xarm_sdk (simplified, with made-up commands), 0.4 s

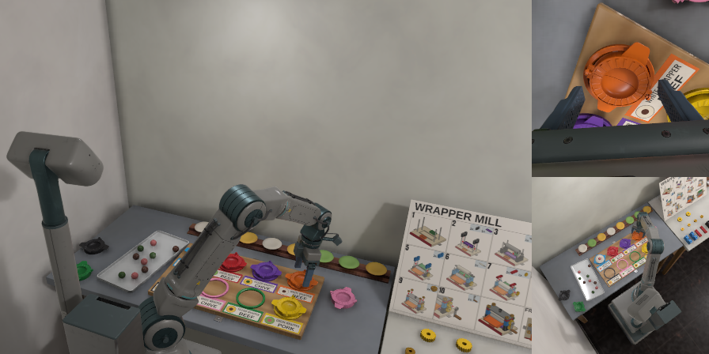R 493 -272 55, -8 13 -99, -85 -53 0, 88. Base. Camera -743 -559 1071, 84 29 -46, 34 -94 3
arm.set_servo_cartesian([492.8, -272.0, 55.2, 179.9, 8.9, -58.0])
arm.set_gripper_position(683)
base.move(0.0, 0.0, 0.0)

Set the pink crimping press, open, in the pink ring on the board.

arm.set_servo_cartesian([489.1, -315.2, 86.0, 179.7, 6.6, -80.1])
